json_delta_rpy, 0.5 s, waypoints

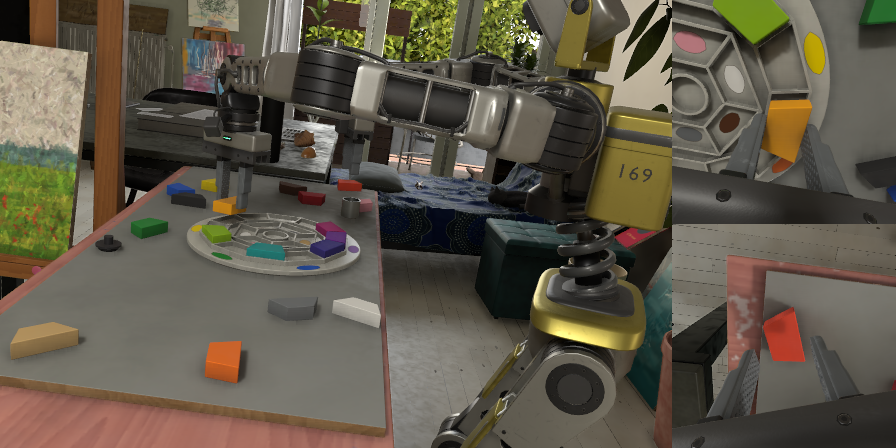R 502 -285 965, 0 0 -100, -64 77 0, 48. L 546 167 966, 0 1 -100, 98 -18 0, 33. Base. Camera 0 1116 1266, 33 -90 -29, -92 -38 12

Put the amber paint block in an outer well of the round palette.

{"right": {"position": {"x": 0.0, "y": 0.0, "z": -30.0}}, "left": {"position": {"x": 1.1, "y": 0.2, "z": -19.3}, "grip": 0.28}}
